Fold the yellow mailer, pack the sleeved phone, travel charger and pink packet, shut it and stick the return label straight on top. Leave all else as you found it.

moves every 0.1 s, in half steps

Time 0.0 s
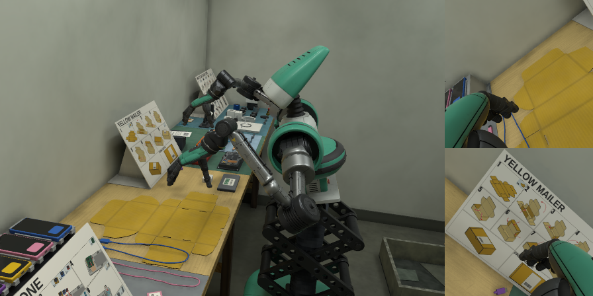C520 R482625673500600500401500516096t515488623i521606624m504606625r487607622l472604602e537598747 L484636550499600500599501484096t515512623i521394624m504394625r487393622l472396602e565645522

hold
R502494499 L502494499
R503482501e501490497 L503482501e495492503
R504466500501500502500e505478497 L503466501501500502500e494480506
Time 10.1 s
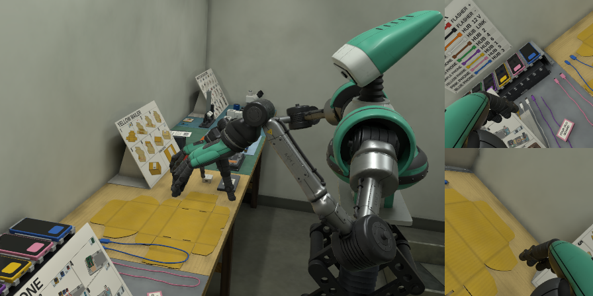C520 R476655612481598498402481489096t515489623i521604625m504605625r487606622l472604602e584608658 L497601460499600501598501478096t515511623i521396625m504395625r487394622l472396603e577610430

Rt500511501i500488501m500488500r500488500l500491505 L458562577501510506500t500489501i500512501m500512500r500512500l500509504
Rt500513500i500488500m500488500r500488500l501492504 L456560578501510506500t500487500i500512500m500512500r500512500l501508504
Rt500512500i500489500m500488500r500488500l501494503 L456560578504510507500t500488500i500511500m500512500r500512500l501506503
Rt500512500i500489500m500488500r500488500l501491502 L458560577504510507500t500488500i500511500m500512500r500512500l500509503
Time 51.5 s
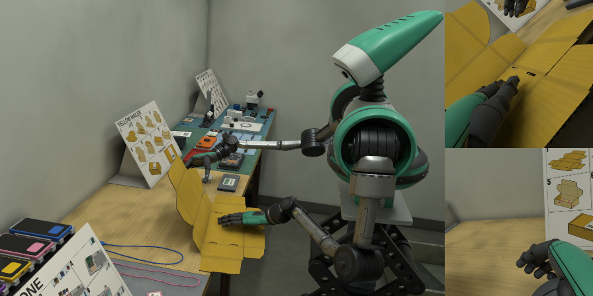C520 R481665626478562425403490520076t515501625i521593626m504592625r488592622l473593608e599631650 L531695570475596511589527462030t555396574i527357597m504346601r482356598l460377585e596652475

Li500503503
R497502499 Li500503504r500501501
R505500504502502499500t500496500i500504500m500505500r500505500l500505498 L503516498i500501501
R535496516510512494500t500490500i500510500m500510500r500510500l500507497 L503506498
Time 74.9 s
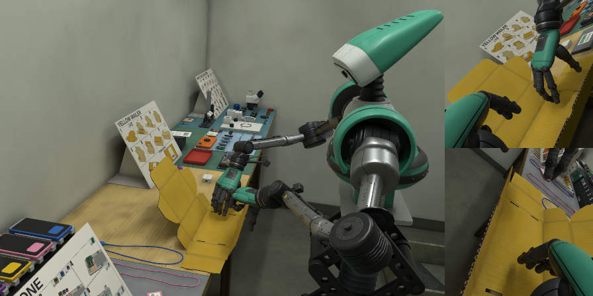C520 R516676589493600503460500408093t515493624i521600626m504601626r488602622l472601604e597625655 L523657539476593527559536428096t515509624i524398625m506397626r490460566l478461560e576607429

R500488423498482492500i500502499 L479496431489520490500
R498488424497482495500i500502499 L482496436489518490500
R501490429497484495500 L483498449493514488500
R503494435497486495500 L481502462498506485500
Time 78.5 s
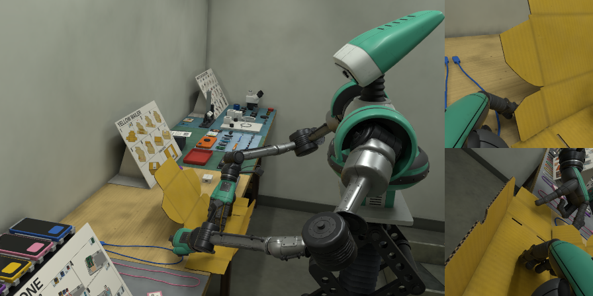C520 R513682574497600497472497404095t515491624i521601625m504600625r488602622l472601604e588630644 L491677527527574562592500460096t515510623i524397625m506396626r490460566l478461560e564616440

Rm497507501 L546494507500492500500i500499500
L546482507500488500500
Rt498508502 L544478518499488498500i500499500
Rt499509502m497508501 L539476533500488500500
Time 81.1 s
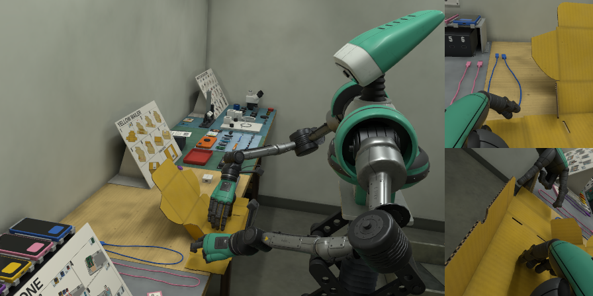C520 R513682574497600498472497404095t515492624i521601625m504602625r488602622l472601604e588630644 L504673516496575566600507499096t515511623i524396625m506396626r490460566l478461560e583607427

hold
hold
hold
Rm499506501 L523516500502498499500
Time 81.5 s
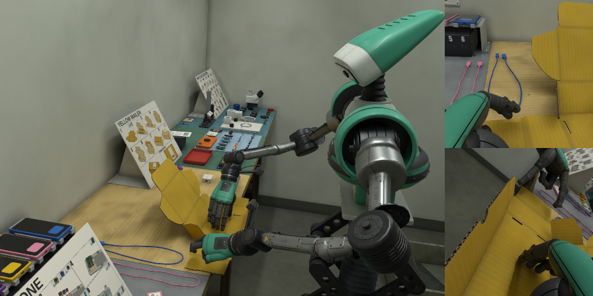C520 R513682574498600498472497404095t515492624i521601625m504602625r488602622l472601604e588630644 L504673516496575566600507499096t515511623i524396625m506396626r490460566l478461560e583607427

Rt499510501 L550526505
Rm498505501 L549524526e536532506
Rt498510501 L520508549e507538515
L487496552500504500500e475528517
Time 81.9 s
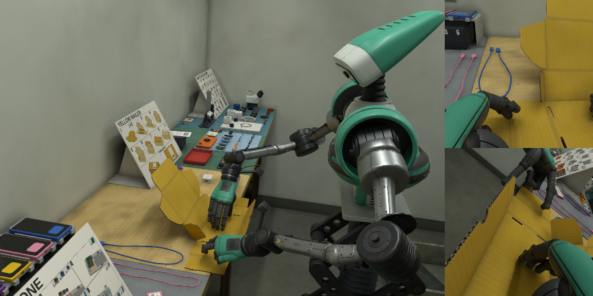C520 R513682574497600498472497404095t515491624i521601625m504602625r488602622l472601604e588630644 L512677522495574567600506500096t515511623i524396625m506396626r490460566l478461560e589613428

L467492541499508498500e458514516
Rt499511502 L452488532498510497500e443500514
L450488533500512496500t501499501e437496515
Rt498512503m499504501 L453486538500512493500
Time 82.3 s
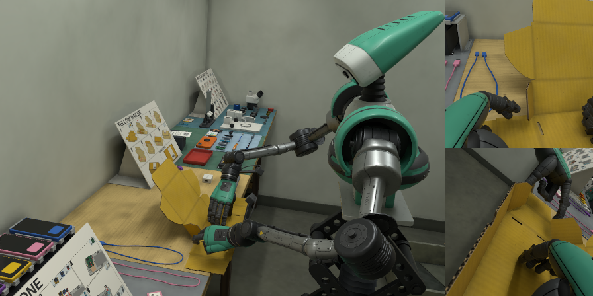C520 R513682574497600498472497404095t515492624i521601625m504602625r488602622l472601604e588630644 L505674529501574567600505493096t514511623i524396625m506396626r490460566l478461560e578614431

L463488546500512493500
L476490552499512494500t502499500
L490494556500510496500
Rm498504501 L503498555500508496500t504498501
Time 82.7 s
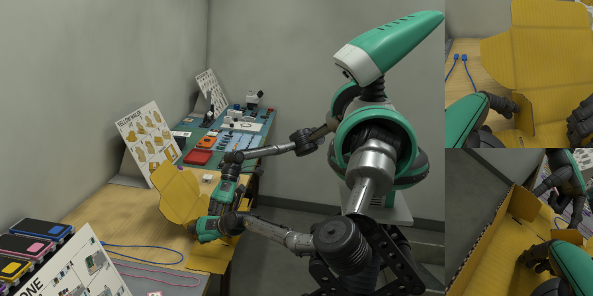C520 R513682574497600498472497404095t515492624i521601625m504602625r488602622l472601604e588630644 L501672540510574566599501484096t513511623i523396625m506396626r490460566l478461560e569616436

L514502550501508497500t504498501
L518504541500506500500t504498501
L517506532t503498501
Rm498503501 L510506520i501501500
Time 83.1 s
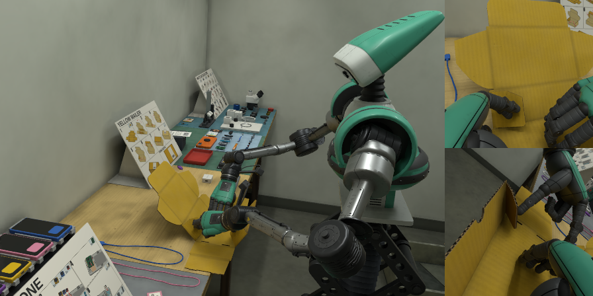C520 R513682574497600498472497404095t515492624i521601625m504602625r488602622l472601604e588630644 L506672547512574566598501481096t516509624i523396625m506396626r490460566l478461560e568621440

Lt502500500
Lt501501500
Li500499500
Lt499502499
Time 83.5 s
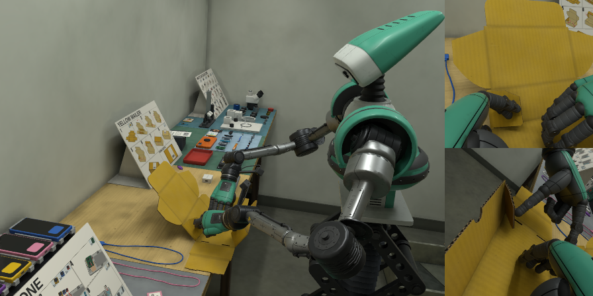C520 R513682574497600498472497404095t515492624i521601625m504602625r488602622l472601604e588630644 L506672548512574566598501481096t517509624i524396625m506396626r490460566l478461560e568622441

Lm500499499
hold
L497504499t498502499
Rt498512502m498502501
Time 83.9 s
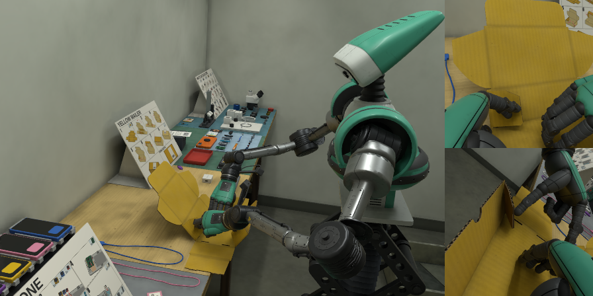C520 R513682574497600498472497404095t515492624i521601625m504602625r488602622l472601604e588630644 L506672548512574566598501481096t516510623i524396625m506395625r490460566l478461560e568622441

L497504499
Lt498501500m500501501
Li499501500
Rt498512502 Lt499501499
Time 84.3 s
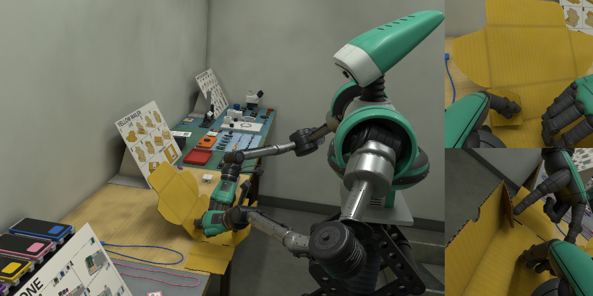C520 R513682574497600498472497404095t515492624i521601625m504602625r488602622l472601604e588630644 L506673548512574566598501481096t515510623i524396625m506396625r490460566l478461560e568622441

hold
L492502484t500492501i500505500m500505499
L486502447t500490502i500510501m500510500
Rm499501501 L483502419t500490501i500512500m500512500
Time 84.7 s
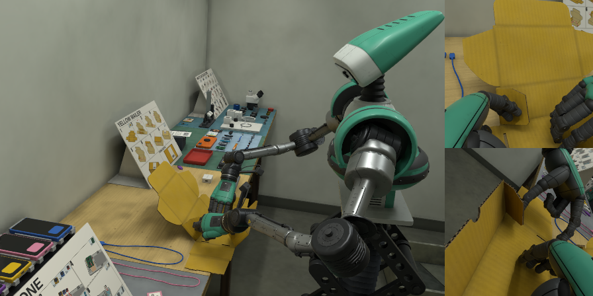C520 R513682574498600498472497404095t515492624i521601625m504602625r488602622l472601604e588630644 L505672544512574566598501481088t515505624i523403626m506401625r490460566l478461560e569619438

L482500410t500494500i500504500m500506500
L486500420499504503500t500496500i500503500m500505500
L493502434497510511500t500495501i500502500
L502502445495516522500t501481500i500511500m500510499r500500498l501499498
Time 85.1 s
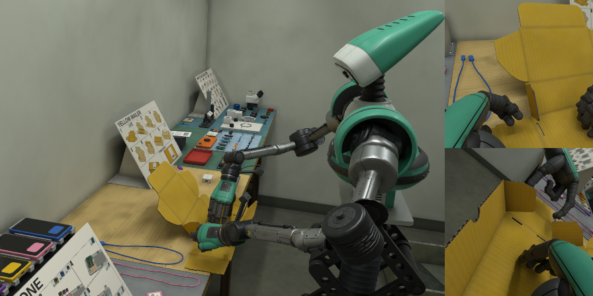C520 R513682574498600498472497404095t515492624i521601625m504602625r488602622l472601604e588630644 L504672526511576564597506477071t515496625i523410626m506410625r490460566l478461560e571606430

Rt498513502 L510502452493520528500t500499500i500499500m500501500r500499500l501500500
L516504457493522530500t501490499i500504500m500505499r500500499l500500499e500446484
L515504463494522532500t500508500i500496500m500496501r500500501l500500501e499450487
L517504466492522533500e504462491
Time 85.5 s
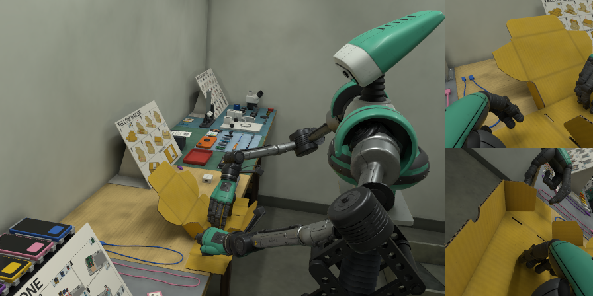C520 R513682574498600498472497404095t515492624i521601625m504602625r488602622l472601604e588630644 L507673517502581559589526462062t515490625i523413626m506413625r490460565l479461559e572595427

Rm498500502 L521506469494524532500e511476491
Rt498514503 L522506470494524532500m500499500
L519508470494524532500
L518506468492524533500
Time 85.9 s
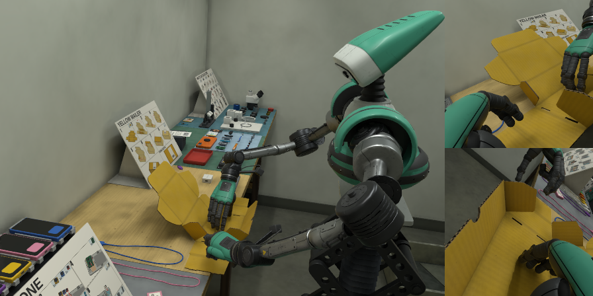C520 R513682574497600498472497404094t515492624i521601625m504602625r488602622l472601604e588630644 L511673510491583555573543447069t515495625i523411626m506411626r490460566l479461560e575591425

L518506468494524532500
L518506468493522530500
L520510467493522530500
L521512466494522532500
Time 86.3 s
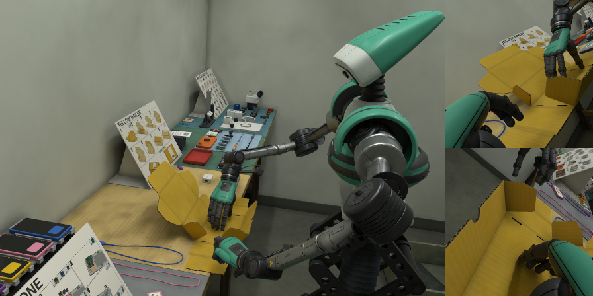C520 R513682574497600497472497404094t515492624i521601625m504602625r488602622l472601604e588630644 L515674504481583553553554434069t515495625i523411626m506411626r490460566l479461560e578589424

L522518470494524532500
Rt499513502m499500501 L523528476500518531500
Rt499512502 L524540485516508526500
L527552490530500519500
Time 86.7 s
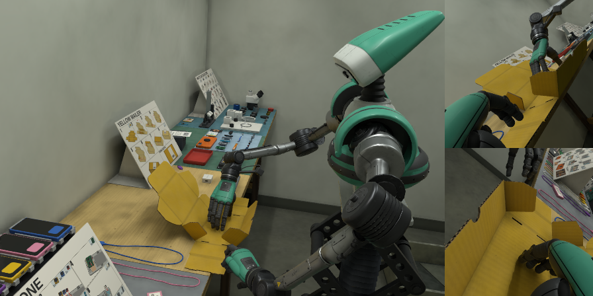C520 R513682574497600498472497404095t515492624i521601625m504602625r488602622l472601604e588630644 L520680499469575559534566433069t515495625i523411626m506411626r490460566l479461560e577591424

L530564496537496518500
L531572500535496519500
L524574504531498516500
Rm499500502 L510570508526498512500
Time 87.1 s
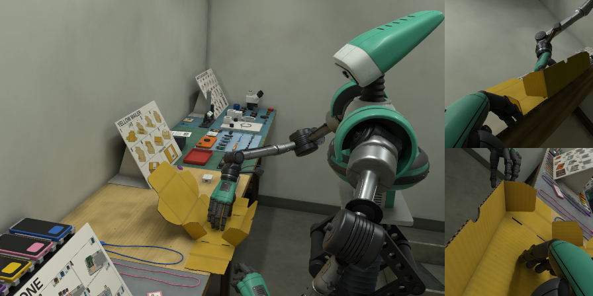C520 R513682574497600498472497404095t515492624i521601625m504602625r488602622l472601604e588630644 L526693500460555574525584452069t515495625i523411626m506411626r490460566l479461560e572609431

L492566514520498509500
L474554518513500506500
L456532520
L445514517
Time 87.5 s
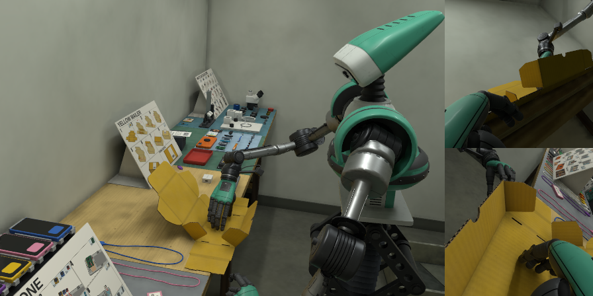C520 R513682574497600498472497404095t515492624i521601625m504602625r488602622l472601604e588630644 L522701503458546578522589459069t515495625i523411626m506411626r490460566l479461560e569624442

L439504516e475508525
Rt498513502 L450490514
Rm498499501 L469464507
L487444498
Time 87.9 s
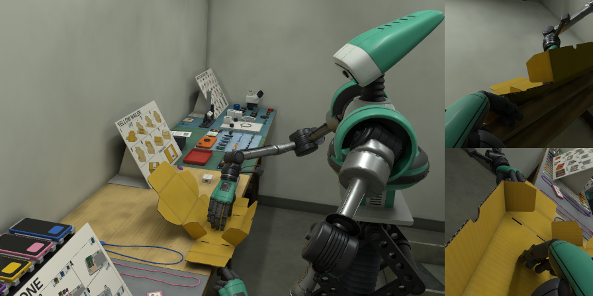C520 R513682574497600498472497404095t515492624i521601625m504602625r488602622l472601604e588630644 L513697505458547578522588459069t515495625i523411626m506411626r490460566l479461560e565623444

L494432499495502496500
L495430503490508495500
L491430508487512494500
Rt499514503m499499502 L487436513486518492500
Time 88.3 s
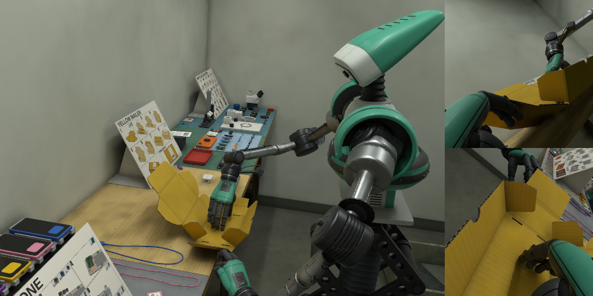C520 R513682574497600498472497404095t515492624i521601625m504602625r488602622l472601604e588630644 L513683506464554576522584451069t515495625i523411626m506411626r490460566l479461560e567609434

Rt499513503 L482440520482524490500m500499499
L478444525479528492500
Rt498513502 L475450532477532493500
L474456537480532494500m501498500
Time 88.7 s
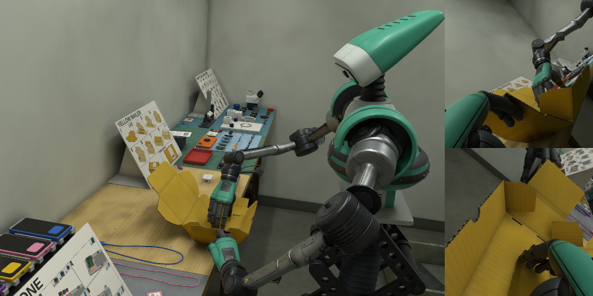C520 R513682574497600497472497404094t515492624i521601625m504601625r488602622l472601604e588630644 L510672511482567572515575435069t515495625i523411626m506411625r490460566l479461560e567599430

L471458541481532495500
L474462546483534496500
L477468551486536497500
L484476554489534497500e448494534
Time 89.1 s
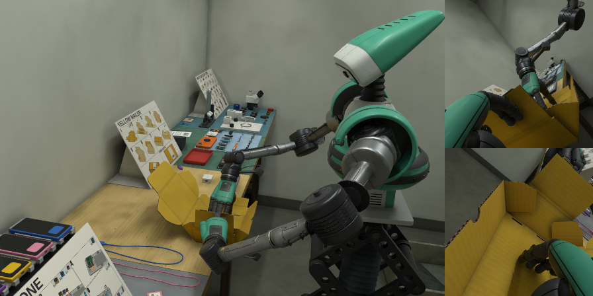C520 R513682574497600498472497404095t515492624i521601625m504601625r488602622l472601604e588630644 L507665521500574567499567426070t515495625i523411626m507410625r490460566l479461560e560597434

Rt499513502 L488484554490530499500
L493488554494524499500i501499499m499500500
L498492558497516499500m499501500
L503492559500510500500
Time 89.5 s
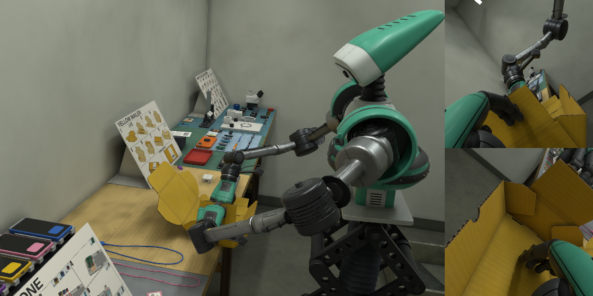C520 R513682574497600498472497404095t515492624i521601625m504601625r488602622l472601604e588630644 L507662532510577563488564424069t515495625i524413625m506410625r490460566l479461560e551597440

L504496556500508500500i500497500
L503502550496506500500
L502508541487504501500i500496500
Rt499512502 L499508529483502503500
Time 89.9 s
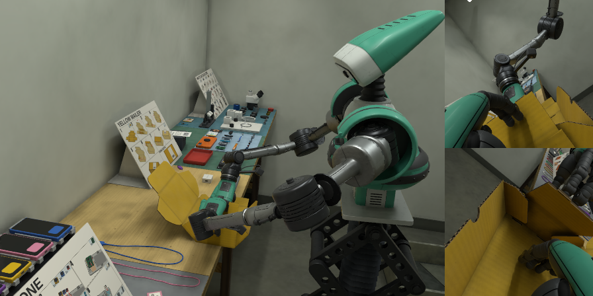C520 R513682574497600498472497404095t515492624i521601625m504601625r488602622l472601604e588630644 L508662541512580559484560421070t515495625i524410625m506411625r490460566l479461560e547597445

L497508514
L496504505m500500501
hold
Li500500501
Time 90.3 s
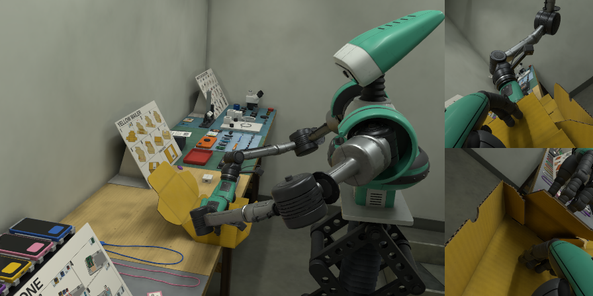C520 R513682574497600498472497404095t515492624i521601625m504601625r488602622l472601604e588630644 L508663542511582557484558420070t515495625i524409625m506411625r490460566l479461560e546596445

L496502498i500502501
L491482477496500500500i500502500
L486458455491500501500m501499500
Rt498511502 L483438449485500502500
